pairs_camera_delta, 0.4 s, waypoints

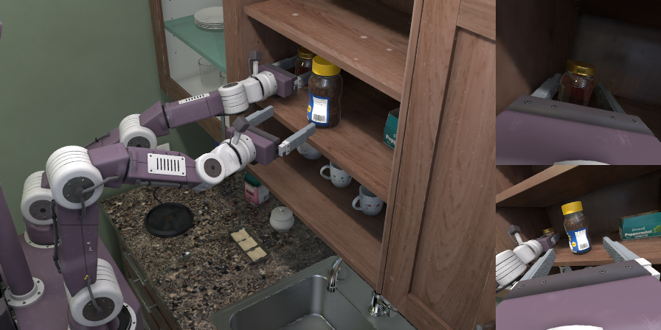R 92 -99 1320, 68 -44 59, 73 37 -57, 110. L 162 -266 1571, 76 -39 53, 66 42 -63, 80. Camera 1446, -3 -82 -57

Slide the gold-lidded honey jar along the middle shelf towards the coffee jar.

R: position x=+0 y=+0 z=+0 rotation rx=+0.1 ry=+0.2 rz=-0.1 | L: position x=+0 y=+0 z=+0 rotation rx=-0.6 ry=+0.2 rz=+0.3 grip=-40
